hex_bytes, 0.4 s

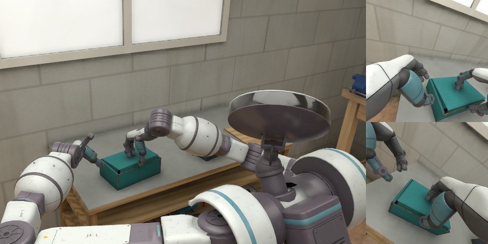R -150 858 1365, -5 100 5, -63 -7 77, 56, tips 22 21 153, 30 96 154, 5 98 154. L -297 834 1302, 54 71 46, 64 1 -77, 52, tips 21 -22 153, 30 -94 154, 6 -94 154. Base. Camera 1784, 2 45 89, 100 -5 0

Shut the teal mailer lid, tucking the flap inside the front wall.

7B07D062981D8088008D38008008008008008008057E280C8028057FD80780C7F8908800800800800800800800800800800800800
